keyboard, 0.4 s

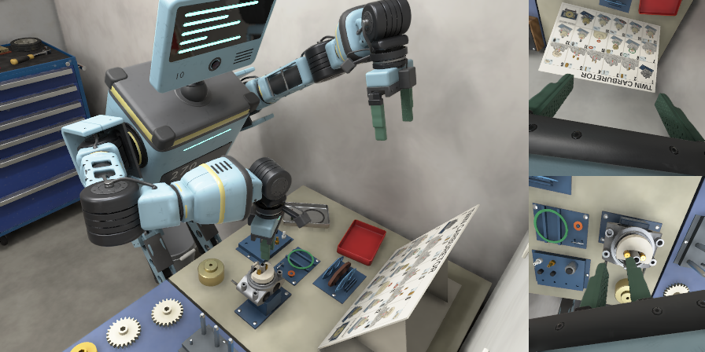R 29 669 656, 2 100 0, -31 0 -95, 25. L 283 360 719, 24 95 -22, 67 0 74, 110. Base. Camera 833, 2 57 82, 100 -3 0

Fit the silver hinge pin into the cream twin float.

R> d14 f37 w37 q34 x12
